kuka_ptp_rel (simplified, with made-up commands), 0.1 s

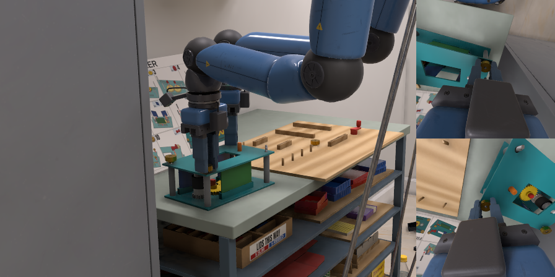R joints -14 10 85 0 -95 169, 487 -118 94, 0 0 -100, -41 91 0, 22. L joints -19 1 96 0 -98 -169, 425 100 96, 0 0 -100, 13 99 0, 22. Torso joints 833. Base. Camera -204 1116 451, 51 -83 -24, -86 -51 -4

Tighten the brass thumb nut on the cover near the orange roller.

R: PTP_REL {A1 0.00, A2 -0.04, A3 0.07, A4 -0.01, A5 -0.02, A6 0.03}
R: GRIP(37.2)
L: PTP_REL {A1 -0.02, A2 -0.04, A3 0.06, A4 0.00, A5 -0.01, A6 -0.02}
L: GRIP(37.3)
